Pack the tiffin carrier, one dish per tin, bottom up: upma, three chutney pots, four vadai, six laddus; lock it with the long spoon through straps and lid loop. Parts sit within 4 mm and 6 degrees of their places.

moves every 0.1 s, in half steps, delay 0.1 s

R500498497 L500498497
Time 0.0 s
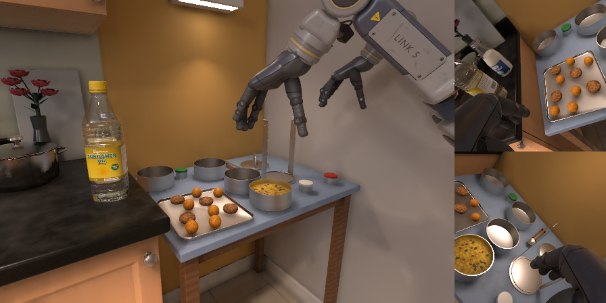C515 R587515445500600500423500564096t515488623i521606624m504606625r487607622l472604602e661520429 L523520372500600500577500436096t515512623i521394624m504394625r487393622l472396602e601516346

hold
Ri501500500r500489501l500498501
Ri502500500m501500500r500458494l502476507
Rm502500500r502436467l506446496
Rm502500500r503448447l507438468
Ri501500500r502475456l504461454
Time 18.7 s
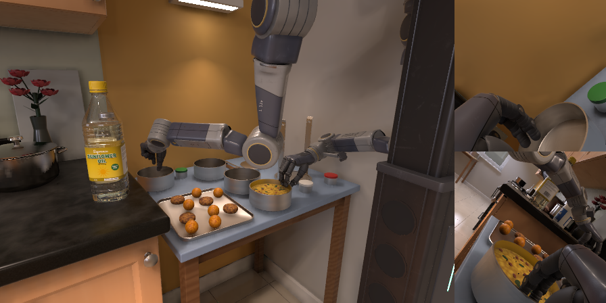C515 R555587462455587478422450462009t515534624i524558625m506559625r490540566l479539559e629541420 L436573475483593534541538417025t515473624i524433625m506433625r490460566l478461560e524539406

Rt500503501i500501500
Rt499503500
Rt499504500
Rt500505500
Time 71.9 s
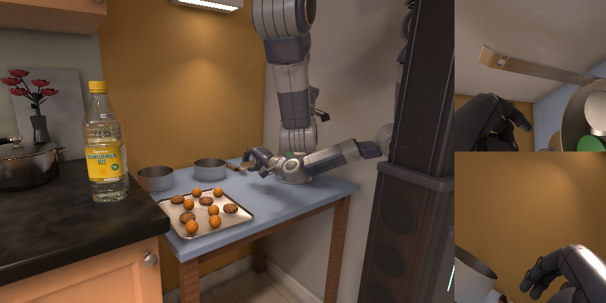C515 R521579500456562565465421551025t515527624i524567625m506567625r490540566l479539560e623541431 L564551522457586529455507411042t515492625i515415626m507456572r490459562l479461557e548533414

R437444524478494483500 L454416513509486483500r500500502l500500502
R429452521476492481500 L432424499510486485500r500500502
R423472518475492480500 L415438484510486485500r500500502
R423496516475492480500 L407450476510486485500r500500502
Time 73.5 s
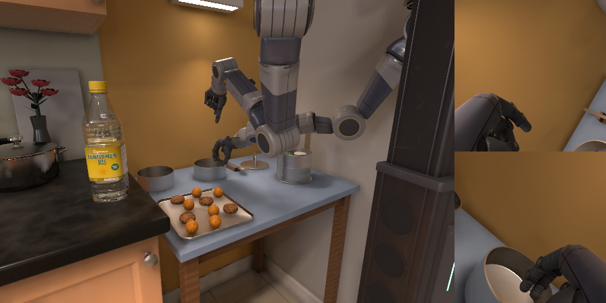C515 R493579508475593528439463570025t515527624i524567625m506567625r490540566l479539560e596530448 L488533505483595525514527405041t515492625i515415626m506456574r490460566l478461560e535535416

R501498499 L411550480495480486500
L413548481495482486500
L424542482493484487500
L445530486496488490500
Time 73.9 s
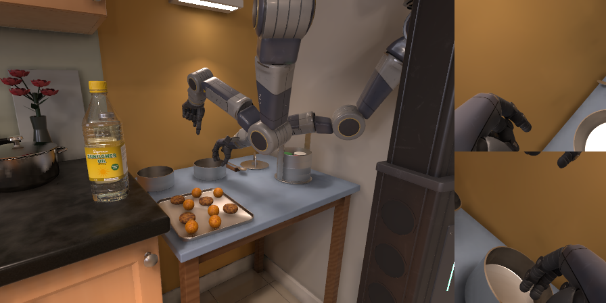C515 R493579508475593528439463570025t515527624i524567625m506567625r490540566l479539560e596530448 L468544501491598519529520407041t515492625i515415626m506456574r490460566l478461560e530533420

L469516491497492494500
L489504497
hold
hold
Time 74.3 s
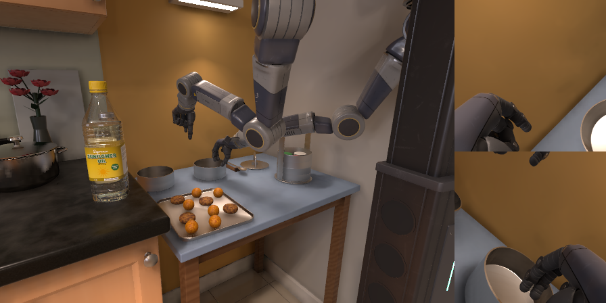C515 R493579508475593528439463570025t515527624i524567625m506567625r490540566l479539560e596530448 L462547500495599516534517408041t515492625i515415626m506456574r490460566l478461560e527532423

hold
L503498497
R503498500
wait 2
R504500499
hold
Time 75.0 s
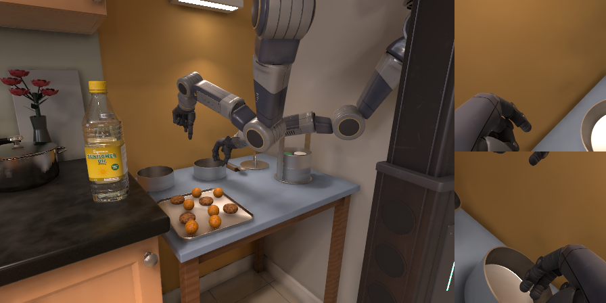C515 R493579508475593528439463570025t515527624i524567625m506567625r490540566l479539560e596530448 L462547500494598516534517408041t515492625i515415626m506456574r490460566l478461560e527532423

hold
R503516497t500505500i500495500m500495500
R504534496
R504534496t500505500i500495500
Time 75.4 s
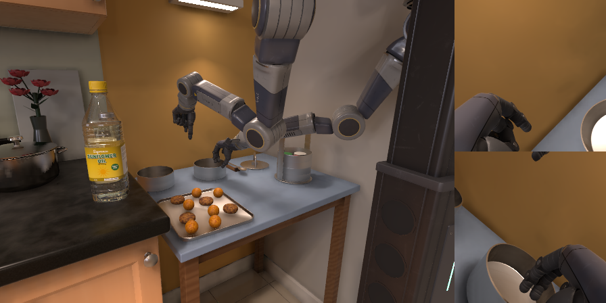C515 R494582508475593528439463570021t515529624i524565625m506564625r490540566l479539560e596530448 L462547500494598516534517408041t515492625i515415626m506456574r490460566l478461560e527532423

R503524497t500504500i500495500m500495500
Rt500504500i500495500m500495500
Rt500504500i500495500m500495500
R503498500t500504500i500495500m500495500
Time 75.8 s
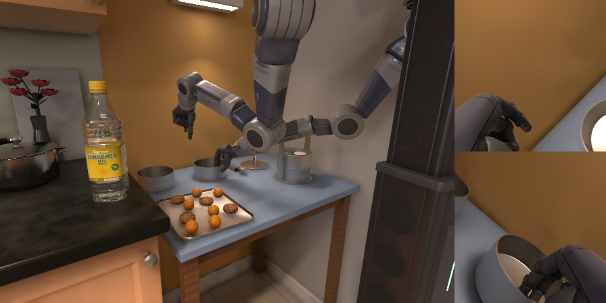C515 R494587507475593528439463570009t515534624i524558625m506558625r490540566l479539560e594529448 L462547500494598516534517408041t515492625i515415626m506456574r490460566l478461560e527532423

Rt499504500i500495500m500495500
Rt499504500i500494500m500495500
R503498497t500504500m500495500
Rt501510496i499495497m500495497r500500499l500500499
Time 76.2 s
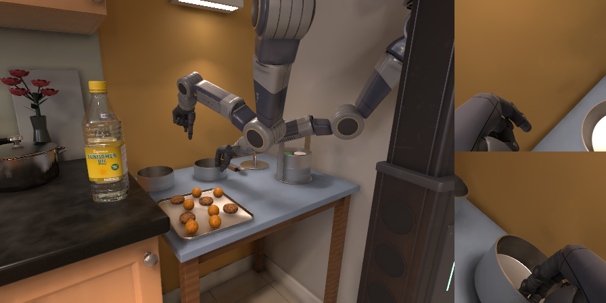C515 R494587507475593528439462570001t515537625i524554626m506554626r490540566l479539560e594529448 L462547500494598516534517408041t515492625i515415626m506456574r490460566l478461560e527532423

Rt504531484i496485492m499486491r500500497l500500497
Rt508546468i493476486m498478484l501500497
R501494499t509548464i493475485m498476482r500500497
R501482499t509547466i492474485m500475482r500500497l501501497
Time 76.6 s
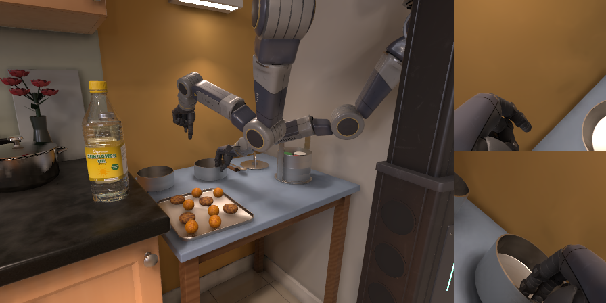C515 R494587507475593528439463570000t515541623i524552625m505553625r490540564l479539557e595529448 L462547500494598516534517408041t515492625i515415626m506456574r490460566l478461560e527532423

R503466500500504500500t509545467
R510442502500510500500i493473484r500500497
R520422503501516501500r500501497l500500498
R535408505501520501500
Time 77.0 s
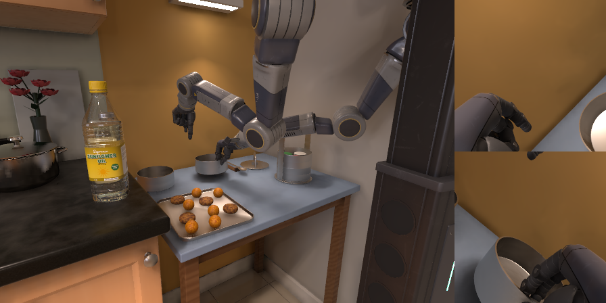C515 R495578508477593529442463573000t515542623i524553625m506553625r490540561l479540555e596530447 L462547500494598516534517408041t515492625i515415626m506456574r490460566l478461560e527532423

R549402508501524501500r500501497l500500498
R561404508501526499500
R568406507501526499500r500501498l500501498
R571408504501526501500
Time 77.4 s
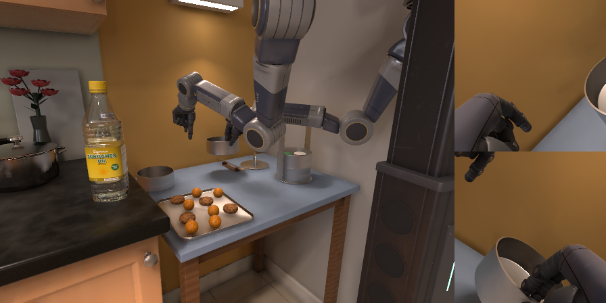C515 R506558509482593533456462582000t515542623i523553625m506553625r490541557l478540552e600533445 L462547500494598516534517408041t515492625i515415626m506456574r490460566l478461560e527532423

R574412499503526500500
R575414491501526499500r500501499l500501499
R575416486501526499500
R577416484503526500500
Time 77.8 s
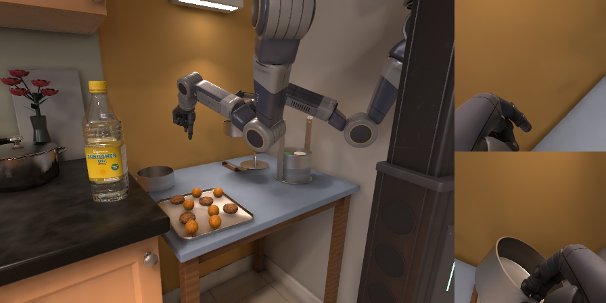C515 R522539509489593536473462588000t515542623i523553625m506553625r490542556l478542551e603535443 L462547500494598516534517408041t515492625i515415626m506456574r490460566l478461560e527532423

R580418482503526500500
R582422479501526499500
R585428476501526499500
R592440472503526500500e504500504
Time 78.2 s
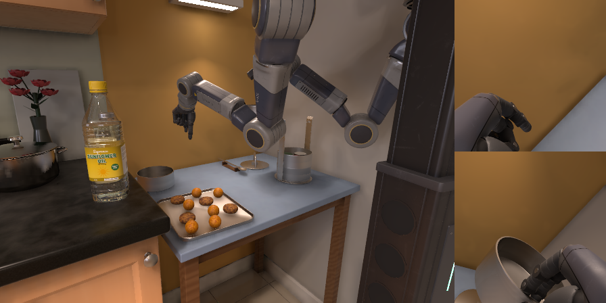C515 R540522505496592539490461592000t515542623i523553625m506553625r490542556l478542551e603535442 L462547500494598516534517408041t515492625i515415626m506456574r490460566l478461560e527532423

R597458468503526500500
R598488466501526499500
R593512466500524500500t508544468m498474481r499501500
R573520472500520500500
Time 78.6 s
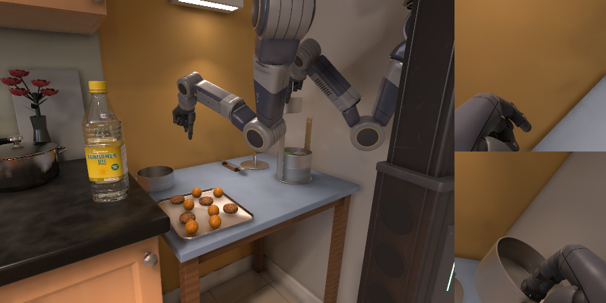C515 R560516498503592539507461592000t515542623i523553625m506553625r490542556l478542551e607537440 L462547500494599516534517408041t515492625i515415626m506456574r490460566l478461560e527532423

R550516480501514499500
R526510489
R510502496
hold
